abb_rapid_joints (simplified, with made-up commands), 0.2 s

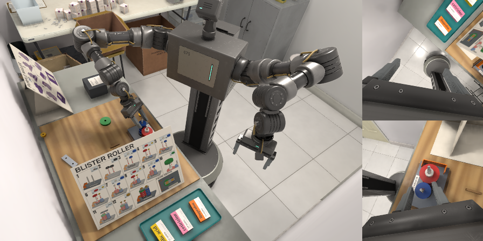R joints 100 45 -112 125 -40 6 -104, 424 -131 114, -4 57 -82, 100 7 0, 47. L joints -29 140 31 103 -69 39 137, 479 415 315, 0 0 -100, 0 -100 0, 110. Torso joints 734. Base. Camera 1083 397 1090, -60 -28 -75, -50 86 8
T_ROB_R: MoveAbsJ [99.5,44.8,-111.9,125.3,-39.9,6.2,-104.5], v10, fine, tool0;
T_ROB_R: g_MoveTo 46.7;
T_ROB_L: MoveAbsJ [-29.3,140.2,31.4,103.2,-69.3,38.6,137.2], v10, fine, tool0;
T_ROB_L: g_MoveTo 110.0;
Set_torso [734.3];
Set_base [0.0,0.0,0.0];

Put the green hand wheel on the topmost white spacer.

T_ROB_R: MoveAbsJ [101.5,45.1,-110.9,126.1,-40.9,7.7,-102.7], v40, fine, tool0;
T_ROB_L: MoveAbsJ [-29.2,140.2,31.4,103.3,-69.3,38.6,137.2], v10, fine, tool0;
